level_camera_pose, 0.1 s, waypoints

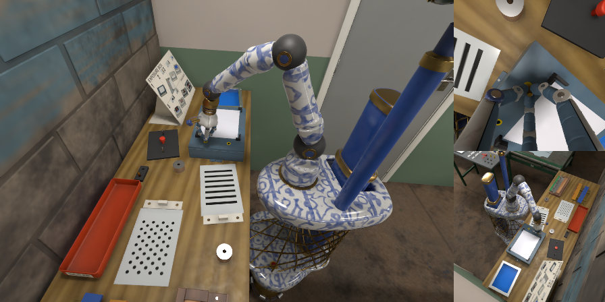R -77 668 805, -14 99 7, -7 -8 99, 4, tips 0 -10 146, 9 5 146, -8 5 146. Base. Camera 1612, 2 68 73, 100 -3 0
R481667451486599507493492599004t500500500i500500500m500500500 B500500500

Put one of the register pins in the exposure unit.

R481669451485599507493492599003t500515492i482488488m519489487
